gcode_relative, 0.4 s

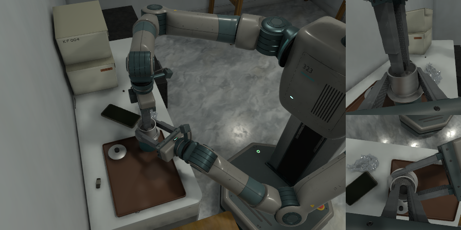R 551 -333 144, 0 0 -100, 34 94 0, 19. L 552 -337 108, 18 -95 -24, -98 -19 0, 65. Camera 862 230 913, -40 -52 -75, -80 60 1

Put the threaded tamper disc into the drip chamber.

T1 G91 G1 X0.8 Y0.1 Z-0.9 A0.0 B0.0 C-16.4 S7.2
T2 G91 G1 X0.0 Y0.0 Z0.0 A0.0 B0.0 C0.0 S54.7
